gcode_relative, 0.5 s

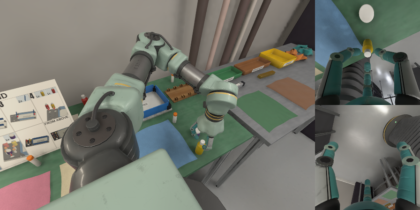R 265 -537 340, 0 0 -100, 0 100 0, 142, tips 0 -82 147, 71 41 147, -71 41 147. L 375 261 102, 0 0 -100, 100 -2 0, 40, tips 0 28 147, 24 -14 147, -24 -14 147. Base. Head 62 45. Camera 64 72 616, 33 62 -71, 88 -47 0

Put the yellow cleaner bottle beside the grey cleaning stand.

T2 G91 G1 X0.3 Y0.0 Z-8.9 A0.0 B0.0 C0.0 S39.5
